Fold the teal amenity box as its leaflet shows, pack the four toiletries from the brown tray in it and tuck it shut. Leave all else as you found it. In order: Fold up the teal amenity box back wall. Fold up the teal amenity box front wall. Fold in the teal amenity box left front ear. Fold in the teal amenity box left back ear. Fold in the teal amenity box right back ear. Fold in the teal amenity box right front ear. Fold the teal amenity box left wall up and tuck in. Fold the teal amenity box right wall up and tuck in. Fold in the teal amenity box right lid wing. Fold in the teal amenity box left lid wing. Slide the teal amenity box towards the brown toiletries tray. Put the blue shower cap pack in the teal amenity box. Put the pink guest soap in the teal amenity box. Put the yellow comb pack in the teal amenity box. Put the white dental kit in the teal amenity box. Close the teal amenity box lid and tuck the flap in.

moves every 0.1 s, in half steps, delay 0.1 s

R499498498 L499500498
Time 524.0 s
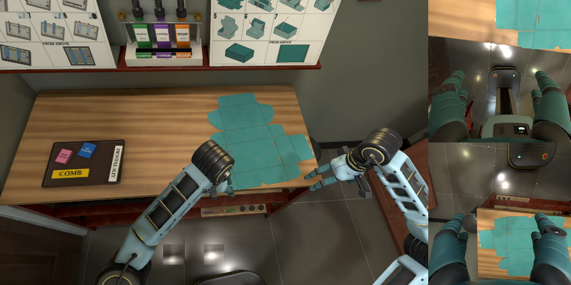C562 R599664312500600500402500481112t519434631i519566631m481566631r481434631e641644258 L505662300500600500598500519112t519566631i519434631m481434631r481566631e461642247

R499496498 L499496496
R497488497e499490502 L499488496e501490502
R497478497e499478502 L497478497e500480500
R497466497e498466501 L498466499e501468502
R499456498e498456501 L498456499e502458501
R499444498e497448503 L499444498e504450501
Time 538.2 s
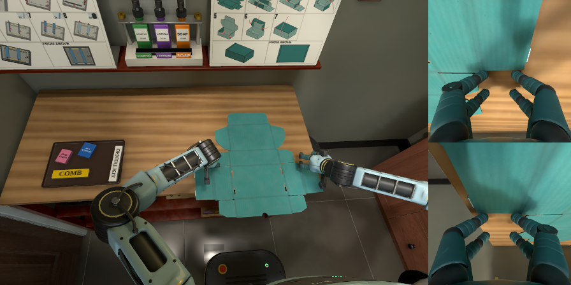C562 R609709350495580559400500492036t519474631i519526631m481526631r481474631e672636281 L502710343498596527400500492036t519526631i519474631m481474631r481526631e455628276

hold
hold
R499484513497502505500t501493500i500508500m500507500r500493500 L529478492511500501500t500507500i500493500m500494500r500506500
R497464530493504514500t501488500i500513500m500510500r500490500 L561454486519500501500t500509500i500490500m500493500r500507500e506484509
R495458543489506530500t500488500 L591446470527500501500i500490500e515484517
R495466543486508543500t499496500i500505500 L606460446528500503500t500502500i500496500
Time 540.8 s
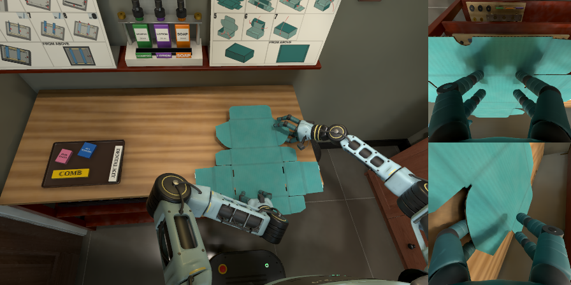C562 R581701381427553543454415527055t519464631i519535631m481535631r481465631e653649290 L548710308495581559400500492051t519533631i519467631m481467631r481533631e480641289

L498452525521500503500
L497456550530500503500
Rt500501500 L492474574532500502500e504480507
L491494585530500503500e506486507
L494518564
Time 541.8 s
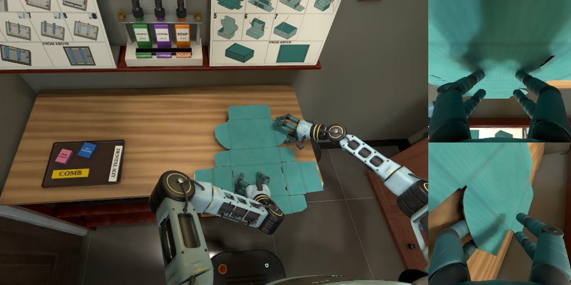C562 R581700381427553543454415527055t519464631i519535631m481535631r481465631e653649291 L547707326493563577400500491050t518534631i519468631m481467631r481533631e482640290

hold
Lt501499500
Lt501498500i500498501
Rt499502500 L497514495
R490488492514484496500
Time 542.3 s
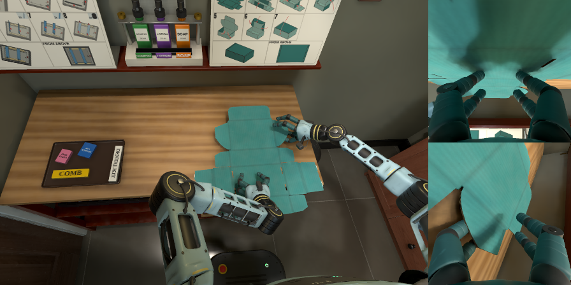C562 R581700381427553543454415526056t519464631i519535631m481535631r481465631e653649291 L547708326494563577400500491050t518534631i519468631m481467631r481533631e482640290

R481474482531466494500 Li500498501
R481454468551448489500 Li500498501
R490438453565436487500t501503500 Lt501498500
R500432438573430487500 Li500497501
R508434428577426486500t501504500
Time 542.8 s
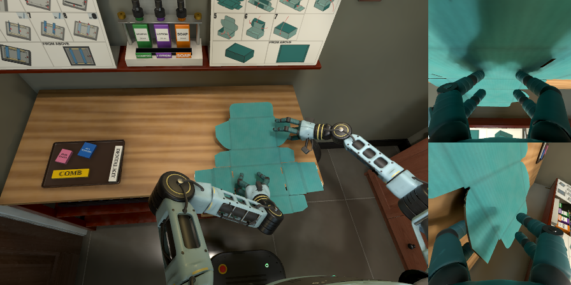C562 R578692374418546534447417482056t518463631i519535631m481535631r481465631e655650289 L547708325494563577400501492050t518534631i519468631m481467631r481533631e481640290

R516440417581422485500 Lt502498500
R520448408585418484500t500504500
R524460401585416486500 Li500497501
R527472398585416486500 Lt502498501
R529486397583420485500
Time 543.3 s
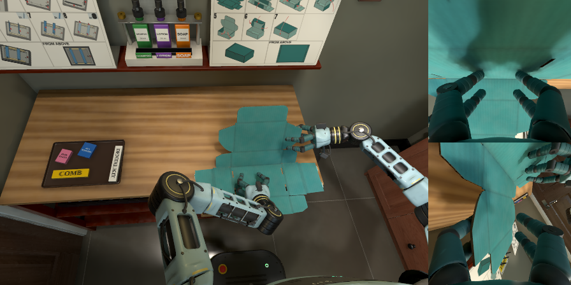C562 R582681355410543509472459413055t519465631i519535631m481535631r481464631e664650282 L547708325494563577400500493050t518533631i519467631m481467631r481533631e481640290

R529498397579426486500
R522514401568448491500 Lt502498500
R511526408555472496500
R503536417544490501500
R499540426538496503500t500501500r500502501
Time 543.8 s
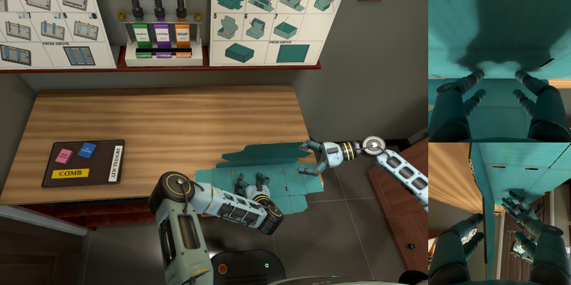C562 R587683331413550500509516402053t519466631i519535631m481535631r481463631e676647268 L547707325494563577400500492050t518533631i519467631m481467631r481533631e481640290

R499540438532498504500
R498538451528498503500t500500499r500501500
R497530466521500503500 Li500497501
R496524476515500502500
R496516486509500502500t500501500 Lt502498499
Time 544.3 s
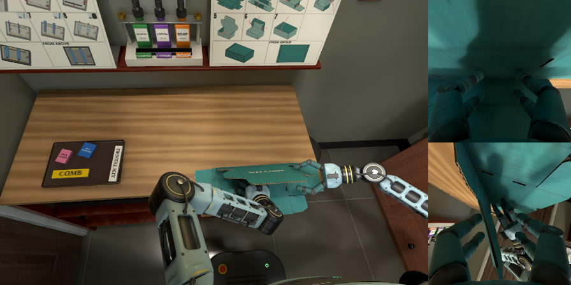C562 R587691321412547510509537407055t518465630i519535631m481535631r481465631e681646258 L547707325494563577400500492050t518533631i519467631m481467631r481533631e481640290

Rr500499500
Rt500501501
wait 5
Lt502498500
Lt502499501
hold
hold
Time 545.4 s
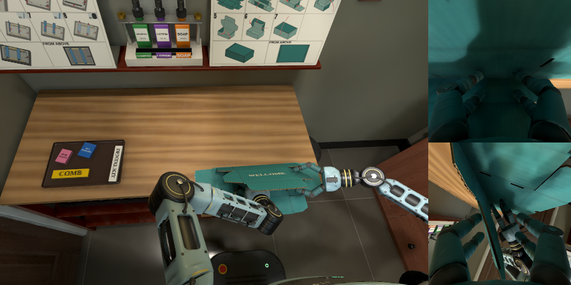C562 R587692321412546511509538408055t518464631i519535631m481535631r481464631e682646258 L547707325494563577400500493050t519533631i519467631m481467631r481533631e481640290

R499486513489500499500
R500470531479500497500
R499454552466500496500
R499450566460500496500 Lt501499500
R497452577457500495500
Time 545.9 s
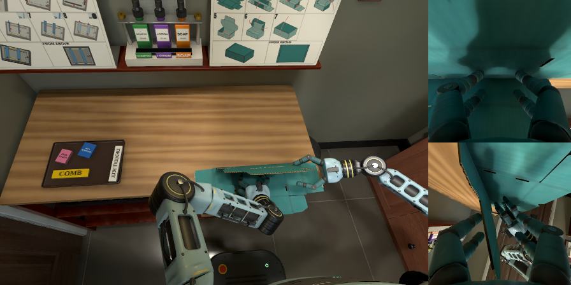C562 R587686327412548504509525404055t518464631i519535631m481535631r481464631e680647262 L547707325494563577400500492050t519533631i519467631m481467631r481533631e482640290

R496460582455502495500t501501499
R494472582451518500500
R496482580446534506500t500499500 L499512498t501501500i500494501m500498500r500503500
R516494570448542507500 L499500498498498501500t501502500
R540500558458540507500t499500500 L500486494496496501500t501494500i500504501m500506500r500494500
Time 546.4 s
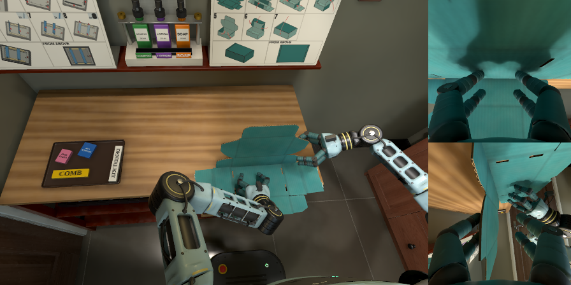C562 R586679344412547495498486401054t519465631i519535631m481535631r481464631e669649277 L547707325494564577400500492050t519533631i519467631m481467631r481534631e482640290

R567502545470530506500t500509499i500487498m500487499r500513498 L505482470492496500500t500488500i500512500m500512500r500488500
R588506529481520499500t500517497i500475494m500475495r500525495 L508484442485496498500t499488500i500513499m500512500r500488500e501496502
R594526494480512472500t500526492i500462485m500462486r500538486 L509490423479498497500t499487500i500514499m500512500r500488500
R589548462475510444500t500532486i500458476m500457476r500543476 L508496417477500498500t500488500i500514500m500512500r500487500
R568560443468514424500t500524490i500469483m500469482r500531482 L506498418475500498500t500494500i500511500m500511500r500489500
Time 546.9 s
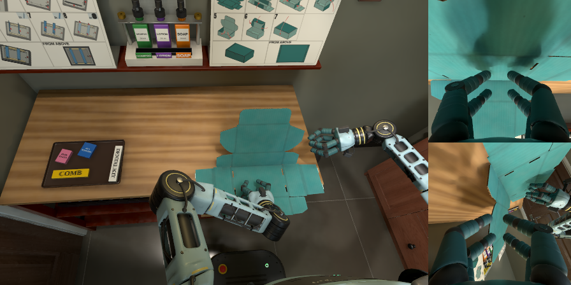C562 R603682351414552501478466409004t519487626i519506623m481507624r481492624e671647277 L548705316493571570401500490022t518518631i519480631m481480631r481521631e482639290

R542560438461526419500t500486507i500522511m500518508r500483508 L505500416475500498500t500495500i500506500m500506500r500494500
R505552441459546428500m500519508r500482508 L506502418474500496500t500494498i500508497m500508497r500492497
R471544445459566438500i500522509m500518507 L508506417472500497500t500483492i500523488m500522488r500478488e505514497
R444536451461580444500 L508512417472500497500t500501500i500500501m500501500r500499500
R421532458464582447500 L508518419472500497500t500505502i500495502m500495503
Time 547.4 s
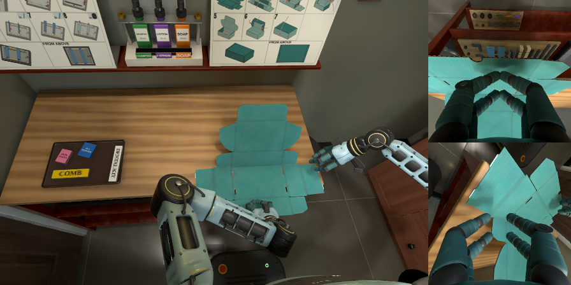C562 R608695338453588499433463435027t519478631i519521631m481521631r481479630e676638275 L550706297495584554400500490000t519506629i519495628m481494628r481506628e481643289

R399528468475572451500m500501500 L506530426m500495503
R379524478486558452500 L506542434496500499500i500497501
R364522486495544456500 L503558454513500501500
R359522489498534461500 L500570475523500502500
R362536492500524469500 L499570504530500503500
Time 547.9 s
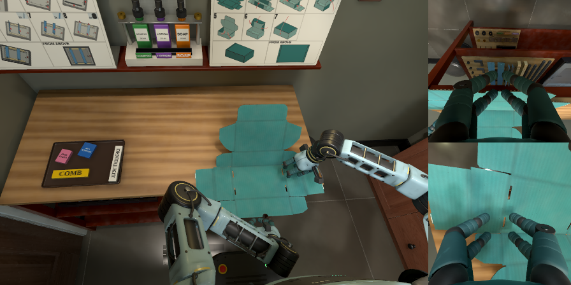C562 R585702333487599499403487480031t519477631i519523631m481523631r481477631e659642290 L551715283495586551401500490006t519511631i519489631m481489631r481510631e486650287

R376548493503516479500 L496558526532500502500e531522494
R417550492501508489500 L495536538523500502500
R461542494 L495518538515500502500
R491526496 L499506527
hold
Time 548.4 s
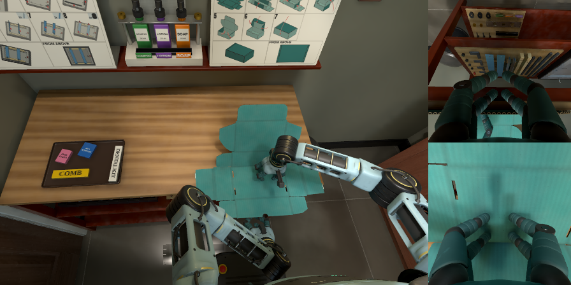C562 R565711332500600500401500490030t519477631i519522631m481522631r481477631e633647299 L550724290493575565401500490006t519511631i519489631m481489631r481511631e492655286

R501514498500500500500
hold
Rm500501501
Rm500502501r500501501
Rt500501501i500502501
hold
Rm500503501 L498500501
Ri500502501r500501500
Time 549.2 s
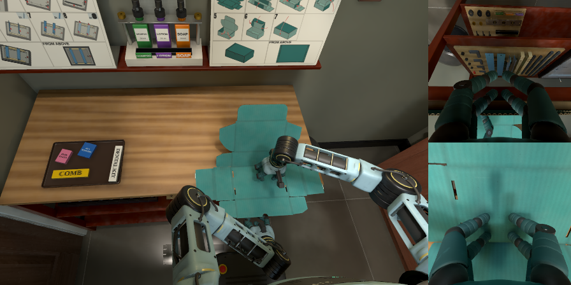C562 R565711332501600500401501490029t519477631i519522631m481522631r481477631e632647299 L550725291493575566401499490006t519511631i519489631m481489631r481511631e491654286

hold
L500500500
hold
Ri500503501m500503501
L499494498500502500500
L497484495502506499500
L497470495506506500500
Rm500504501 L495452497508504500500
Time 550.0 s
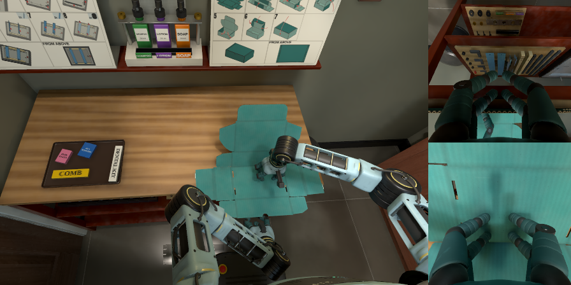C562 R565711332501600500401501490029t519477631i519523631m481522631r481477631e632647299 L550723290494575566400500492006t519511631i519489631m481489631r481511631e491654286

L497440505508502500500
L498432515e492466517
Rt500500499 L497432528500500500500r500501500
L497438536496500501500
L497450546490500501500
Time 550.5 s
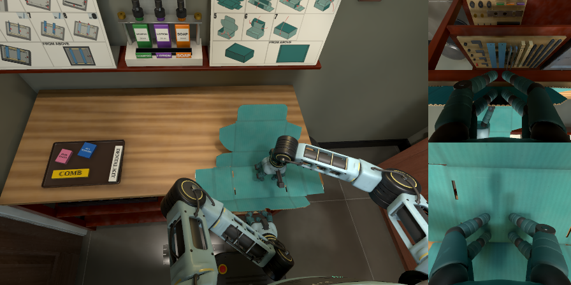C562 R565710332501600500401501490030t519477631i519523631m481522631r481477631e632647299 L550710293495573568400500493006t519511631i519489631m481489631r481511631e488648289

Ri500504502 L497462550485498500500
Rt500500501m500504501 L496472557479498499500
L495482559475500498500r500499500
Rr500501500 L495492559470500497500m500499500
L495502553468500496500
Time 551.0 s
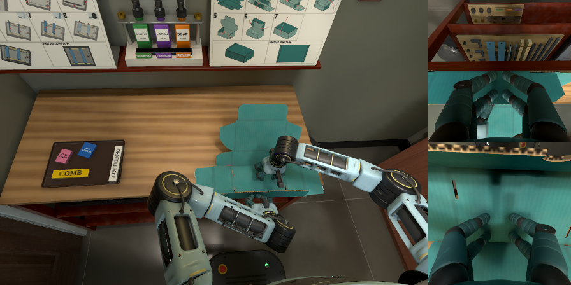C562 R565711333500600501401500490030t519477631i519523631m481523631r481477631e633647299 L549703304495582557400499493006t519511631i519489631m481490631r481512631e481639290

L495508545470500495500e481478497
L496510534474500496500m500498500
L498510525481500497500
L498510517m500498501
L499508511494500500500
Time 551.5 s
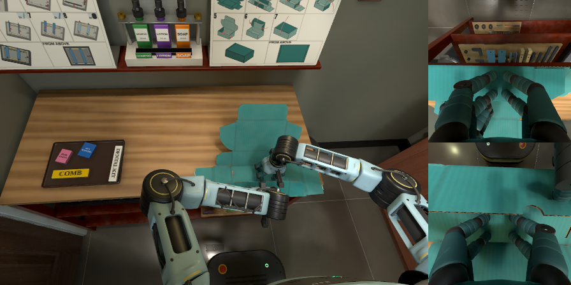C562 R565711333500600500401500490030t519477631i519523631m481523631r481477631e633647299 L548704312497592539400500493006t519511631i519489631m481489630r481511631e476635289

Rt500499500
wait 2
Rm500503501
hold
Lr500501501
hold
Lm500499502
hold
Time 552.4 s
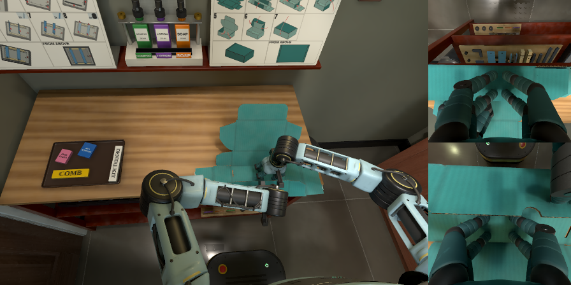C562 R565711333500600501401500490030t519477631i519523631m481523631r481477631e633647299 L548704312497592538400500494006t519511631i519489631m481489631r481511631e476635289

hold
Rm500502501r500500499 Lm500498501
Rt500499501 L497508505
L497508505498498501500m500497501
Ri500504502r500500501
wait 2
